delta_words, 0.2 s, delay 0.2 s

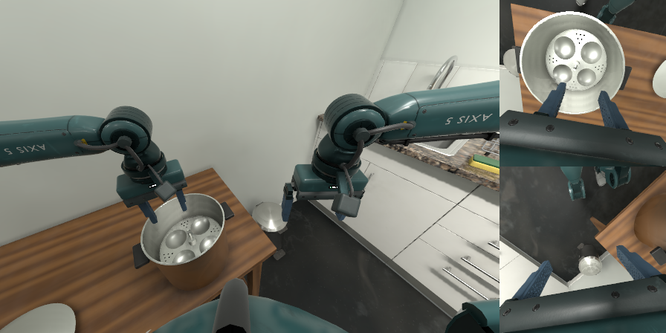R 136 301 219, -1 100 1, -100 -1 -3, 110. L -192 325 245, 0 100 1, -86 0 -51, 56. Base. Camera 551, 0 62 79, 100 0 0

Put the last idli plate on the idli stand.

R right 0 L left 65 down 1 near 8 ccw 42 B500500500
